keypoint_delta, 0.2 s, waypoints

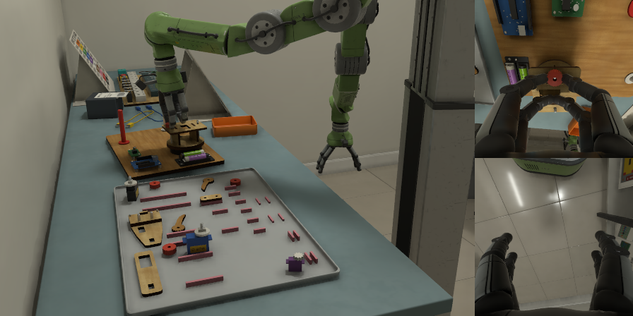R 362 713 1721, 0 100 0, -100 0 -6, 126, tips 18 -74 147, 18 74 147, -18 74 147, -18 -74 147. L -185 388 1312, 9 100 4, -39 0 92, 18, tips 19 18 146, 18 -16 146, -18 -6 142, -18 6 142. Base. Camera 1314, -1 36 93, 100 3 0

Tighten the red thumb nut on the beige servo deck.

R500500500t500500500i500500500m500500500r500500500 L500500497520501476485501500t500487495i500520492m500507496r500493496
